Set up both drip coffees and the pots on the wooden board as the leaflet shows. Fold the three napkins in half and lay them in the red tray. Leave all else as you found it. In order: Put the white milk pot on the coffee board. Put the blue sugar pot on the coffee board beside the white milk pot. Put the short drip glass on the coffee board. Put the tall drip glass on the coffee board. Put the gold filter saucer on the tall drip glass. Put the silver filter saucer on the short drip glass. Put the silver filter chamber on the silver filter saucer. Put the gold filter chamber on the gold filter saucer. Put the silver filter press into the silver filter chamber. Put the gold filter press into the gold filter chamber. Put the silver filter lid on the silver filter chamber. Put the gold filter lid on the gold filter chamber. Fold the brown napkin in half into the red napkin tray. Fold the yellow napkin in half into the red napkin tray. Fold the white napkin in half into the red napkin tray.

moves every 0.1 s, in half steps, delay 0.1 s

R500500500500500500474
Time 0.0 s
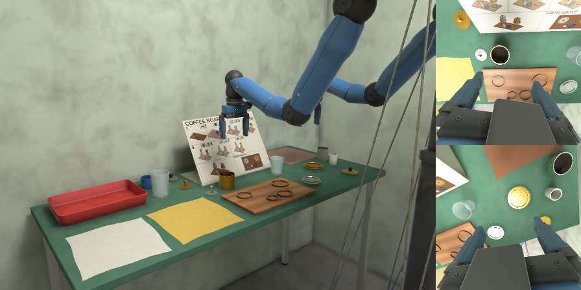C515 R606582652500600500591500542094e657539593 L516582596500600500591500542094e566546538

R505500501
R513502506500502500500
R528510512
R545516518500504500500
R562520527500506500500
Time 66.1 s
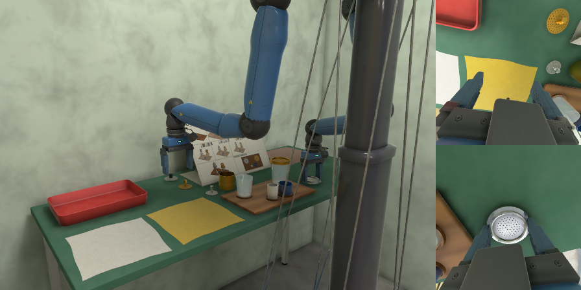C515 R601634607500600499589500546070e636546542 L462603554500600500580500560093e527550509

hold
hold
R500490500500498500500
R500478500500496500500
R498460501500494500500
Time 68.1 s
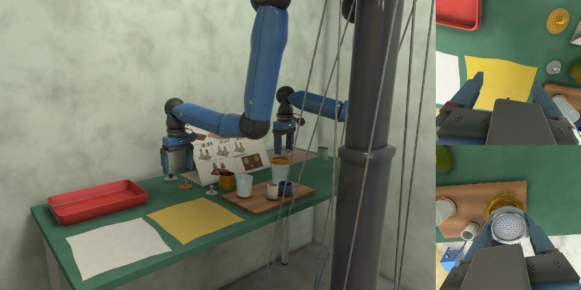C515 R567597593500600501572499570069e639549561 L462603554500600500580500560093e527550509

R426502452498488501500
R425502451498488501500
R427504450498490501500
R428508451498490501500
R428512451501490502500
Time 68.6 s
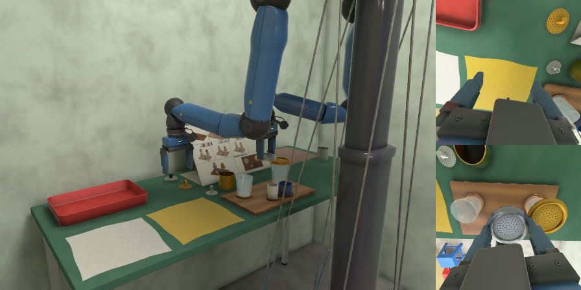C515 R545598578501600501563499577069e625551568 L462603554500600500580500560093e527550509

R430516450501490502500
R436520454498488501500
R444524459498490501500
R456526468500492500500
R468524477500494500500
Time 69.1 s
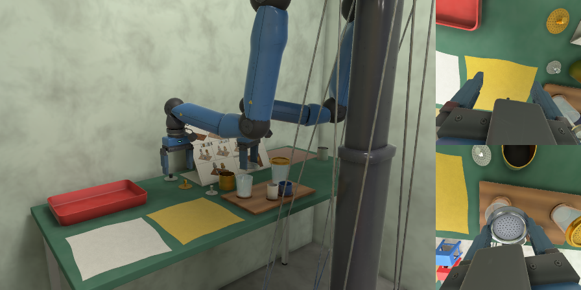C515 R529603566500600501556499583069e608550568 L462603554500600500580500560093e527550509

R484518488
R495514496
R500508500
hold
hold
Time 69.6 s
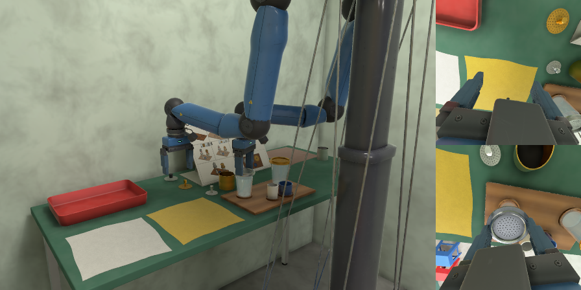C515 R524608563500600501554499584069e604549567 L462603554500600500580500560093e527550509

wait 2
R500504500
R500508500
R500510500498500501500
R500510500
R501512502
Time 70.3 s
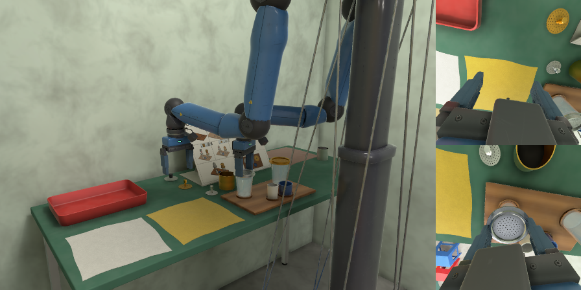C515 R524609563500600501554499584069e604549568 L462603554500600500580500560093e527550509

R500512500
R500510500
R500508500
hold
hold
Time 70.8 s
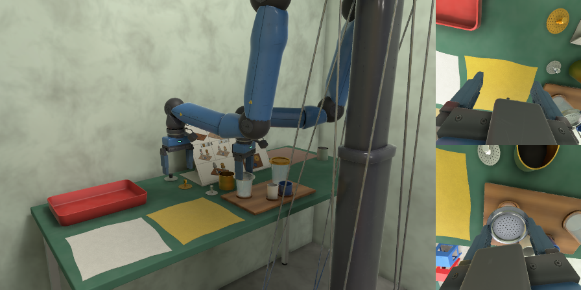C515 R524612563500600500554500584069e604549568 L462603554500600500580500560093e527550509

R502504499500500500513
hold
hold
hold
hold
R500500500
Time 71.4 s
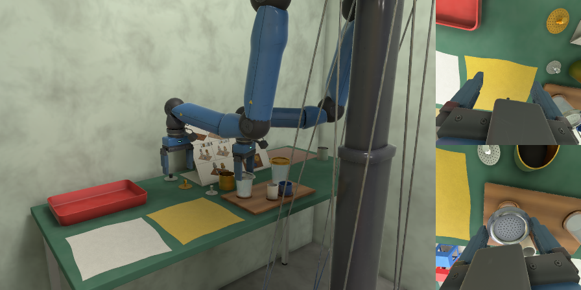C515 R524613563500600500554500584082e604549568 L462603554500600500580500560093e527550509

hold
hold
hold
hold
R500500500500500500512
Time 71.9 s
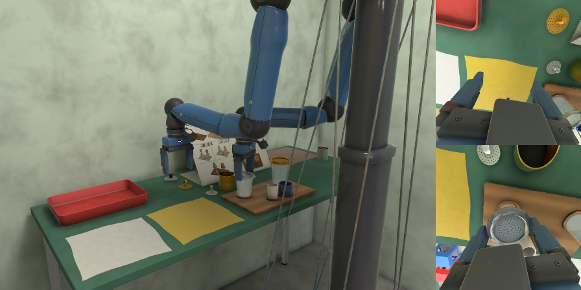C515 R524613563500600500554500584082e604549568 L462603554500600500580500560093e527550509

hold
hold
hold
hold
hold
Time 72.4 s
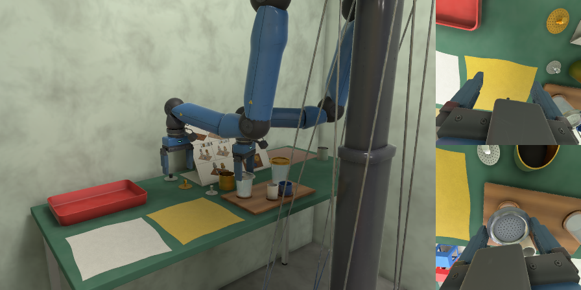C515 R524613563500600500554500584082e604549568 L462603554500600500580500560093e527550509

hold
hold
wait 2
R500490500500502500500
R500478500500504500500
R501464502500506500500
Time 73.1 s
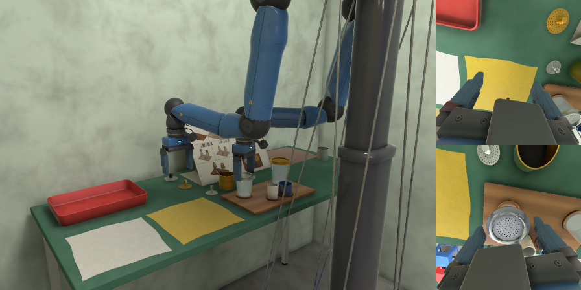C515 R524612563500600500555500584094e604549568 L462603554500600500580500560093e527550509

R505454504500506500500
R518462515500508500500
R532476532500510500500
R547484549500510500500
R561488562500512500500
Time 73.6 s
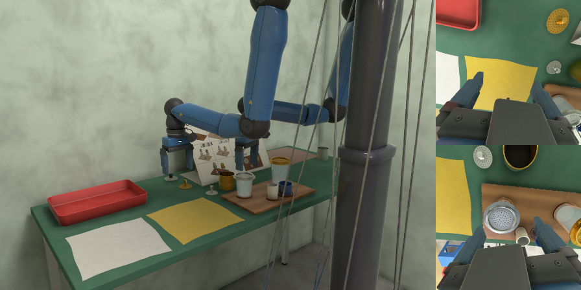C515 R527603565500600500559500580094e608550568 L462603554500600500580500560093e527550509

R567492568500514500500
R569494568500514500500
R569494571500514500500
R567496572502514499500
R565498573502514499500
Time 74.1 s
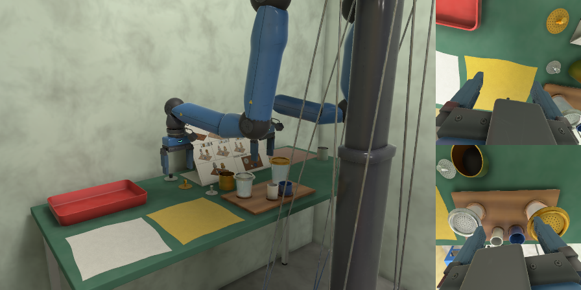C515 R546600585499600499570501572094e624551568 L462603554500600500580500560093e527550509

R565498576502512499500
R563500577502512499500
R564502579502514499500
R564502579502514499500
R564502579502514499500
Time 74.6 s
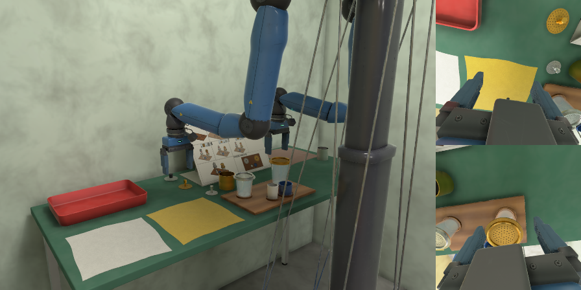C515 R563600606499600499578501562094e631550563 L462603554500600500580500560093e527550509

R563506577502514499500
R563508577502514499500
R563508577501512497500
R566510578501512497500
R566512578502514499500
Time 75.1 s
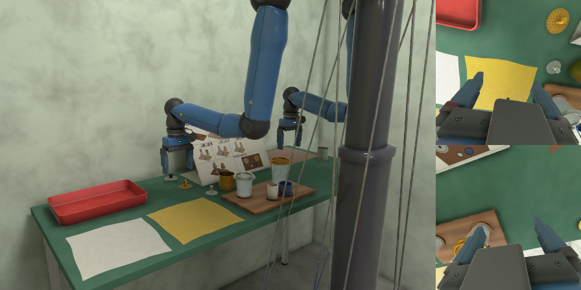C515 R580601626499600499586501552094e627551562 L462603554500600500580500560093e527550509

R565512576502514499500
R565514576502514499500
R566516578502514499500
R566518575501514497500
R566518575501514497500
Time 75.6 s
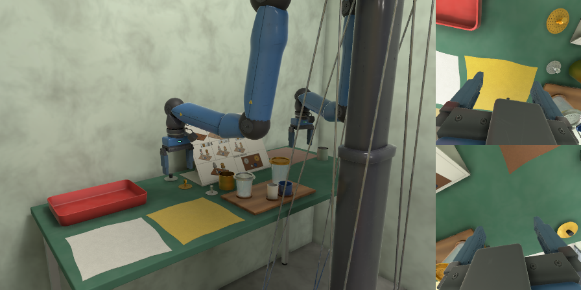C515 R596605645499600499591501541094e621551571 L462603554500600500580500560093e527550509

R566518575502514499500
R566516575500514500500
R566516575500512500500
R566516575502512499500
R565518573501514497500
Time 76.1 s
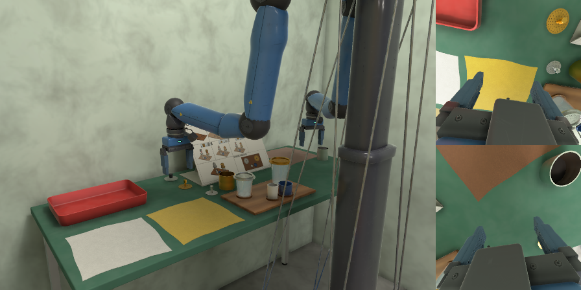C515 R616610667499600499596501528094e621549588 L462603554500600500580500560093e527550509

R564516571501514497500
R560514567502512499500
R553512560502510499500
R543510547500510500500
R534506536500508500500
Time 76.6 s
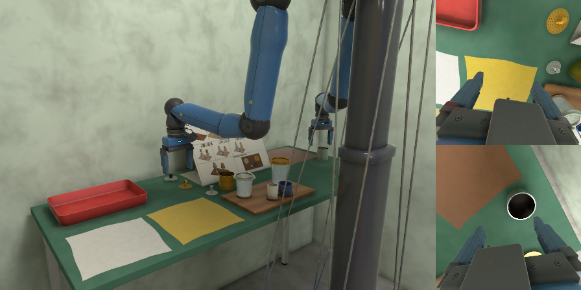C515 R633615686500600499599501516094e626542608 L462603554500600500580500560093e527550509

R523504524
R512502514502502499500
R506500506
hold
hold
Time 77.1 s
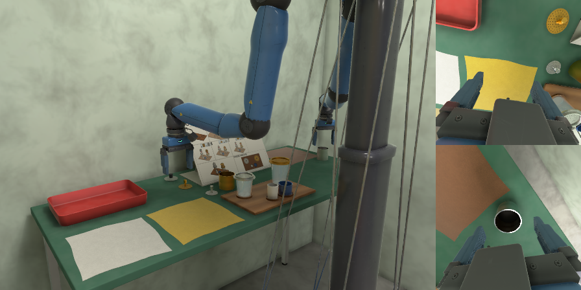C515 R638616692500600499599501512094e628538615 L462603554500600500580500560093e527550509

hold
R498504501500500500494
R498510501
R500520500
R499530498
R498534501500500500494
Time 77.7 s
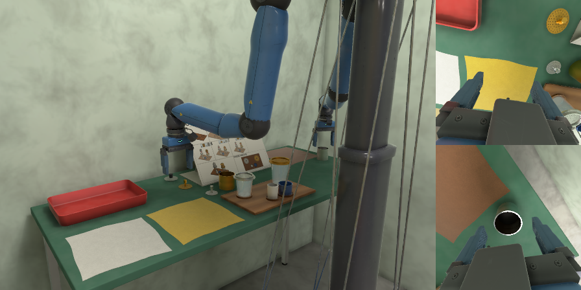C515 R638619692500600499599500512088e628537616 L462603554500600500580500560093e527550509

R498534501502500499500
R498530501502500499496
R498524501
R499516503
R500510500
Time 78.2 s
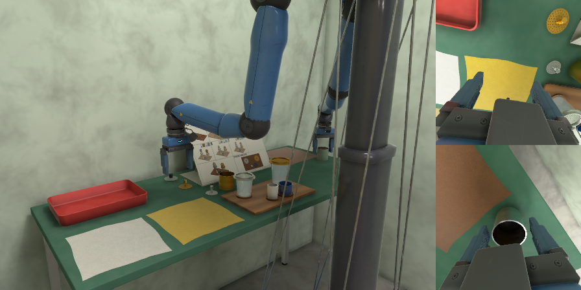C515 R638627692500600500599500512078e629535620 L462603554500600500580500560093e527550509

hold
hold
hold
R501500497500500500494
hold
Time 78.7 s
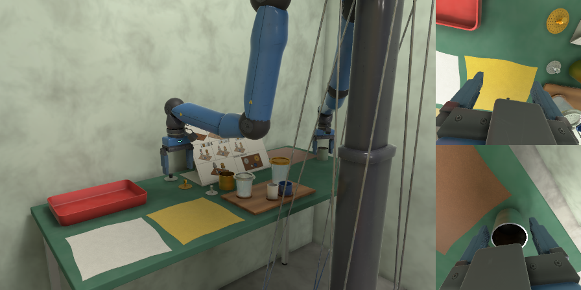C515 R638629692500600500599500512078e629534621 L462603554500600500580500560093e527550509

R500500500
hold
R500500500500500500494
hold
R500498500500500500494
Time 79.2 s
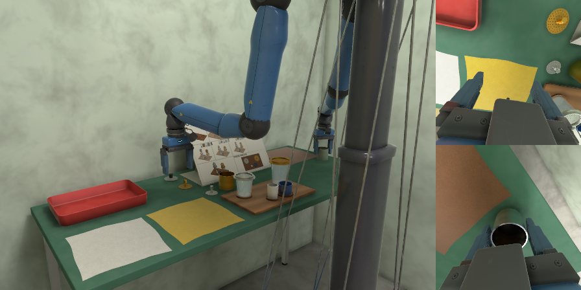C515 R638629692500600500599500512066e629534621 L462603554500600500580500560093e527550509

hold
R500500500500500500494
hold
R500500500500500500494
hold
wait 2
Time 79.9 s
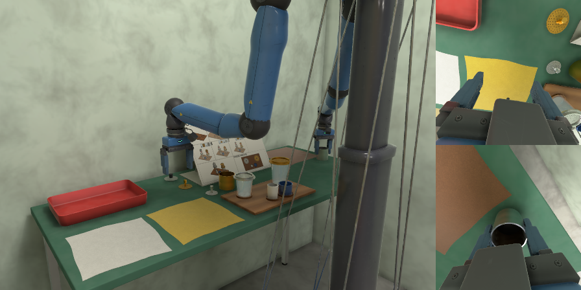C515 R638629692500600500599500512057e629534621 L462603554500600500580500560093e527550509

R500490500
R499478498500498500500
R495460496500494500500
R489444488500490500500
R474440471500488500500
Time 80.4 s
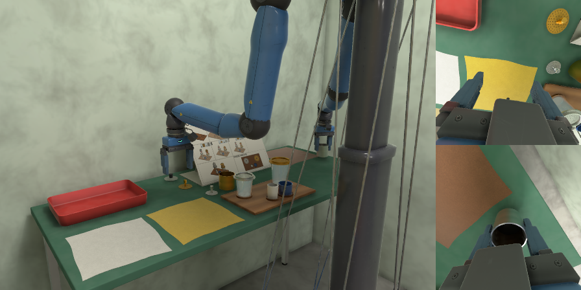C515 R637624692500600500599500514057e628537617 L462603554500600500580500560093e527550509

R457448453500486500500
R443460441500486500500
R437468435498486501500
R435474431498486501500
R432474431498486501500
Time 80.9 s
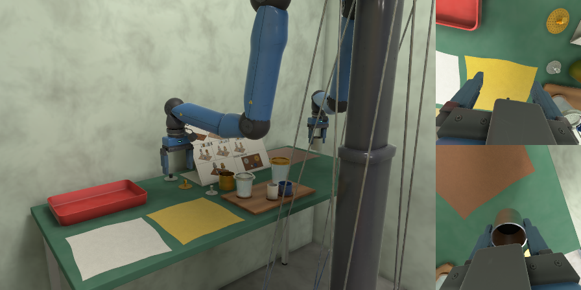C515 R624610677500600500596500528057e623546599 L462603554500600500580500560093e527550509

R432474431498486501500
R434474430500486500500
R434474430500486500500
R434474430498486501500
R433476432498486501500
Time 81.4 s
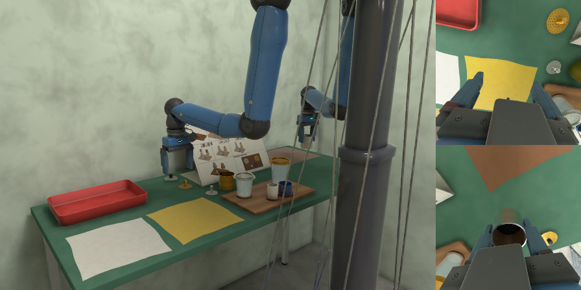C515 R606603658500600501591499540057e620550581 L462603554500600500580500560093e527550509

R433478432498486501500
R432480431498486501500
R433482428500486500500
R433484428500486500500
R433486428498486501500
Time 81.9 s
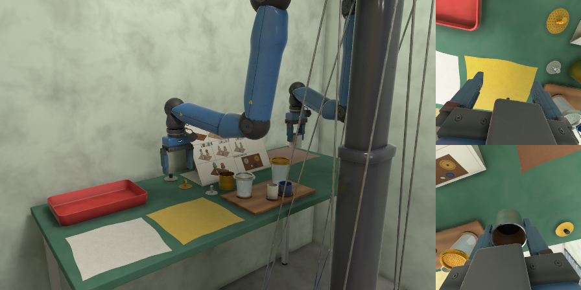C515 R588597639501600501585499552057e622551569 L462603554500600500580500560093e527550509

R433488428498486501500
R433490428498486501500
R433490428499486503500
R435492427498486501500
R435494427498486501500
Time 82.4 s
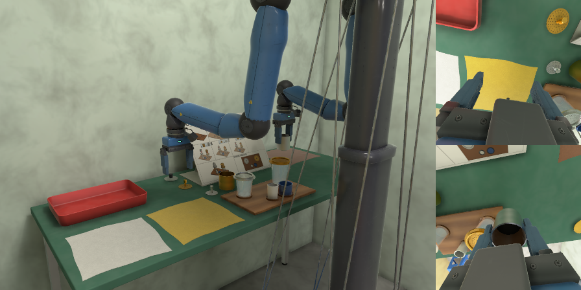C515 R570594619500600501578499563057e626551565 L462603554500600500580500560093e527550509

R432494426498486501500
R432496426498486501500
R434500425498486501500
R435500424498486501500
R434502422498486501500
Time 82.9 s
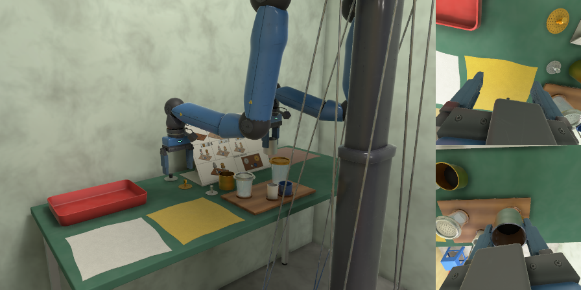C515 R552593599501600500568499573057e625551568 L462603554500600500580500560093e527550509

R434504422498486501500
R434504422500486500500
R436504421500486500500
R437508423498488501500
R442514432498490501500
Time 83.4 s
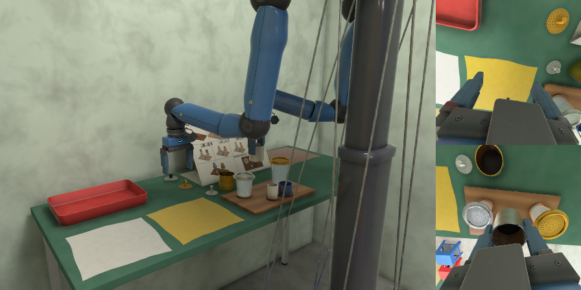C515 R536594577501600501558499581057e614551570 L462603554500600500580500560093e527550509

R450520441498492501500
R461524453
R471524466
R480518477
R489510488
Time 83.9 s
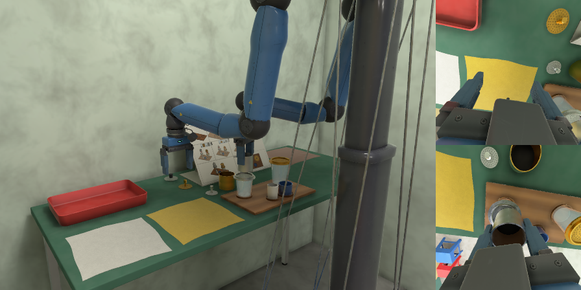C515 R525599565501600500554500584057e604549568 L462603554500600500580500560093e527550509

R494504494
hold
hold
hold
R500502500
R502506499
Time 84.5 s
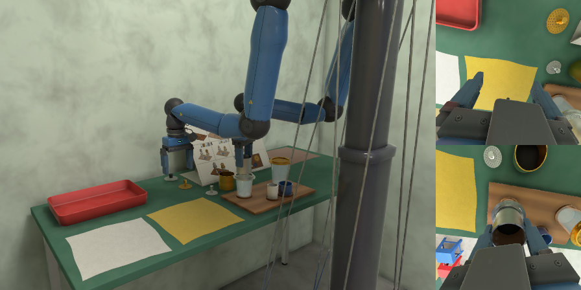C515 R524600563500600500554500584057e603549568 L462603554500600500580500560093e527550509

R502510499
R503510501501500502500
R503510501
R502510499
R502510499
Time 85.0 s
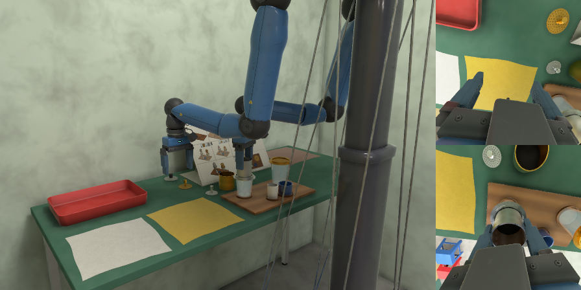C515 R524603563500600500554500584057e604549568 L462603554500600500580500560093e527550509

R500510500
R500508500
R500504500
R500498500
hold
R500500500
hold
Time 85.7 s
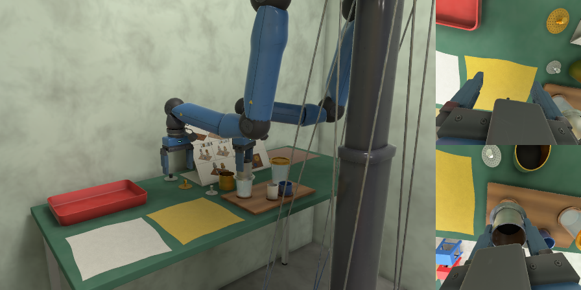C515 R524605563500600500555500584057e604549568 L462603554500600500580500560093e527550509

hold
hold
R500500500500500500519
hold
hold
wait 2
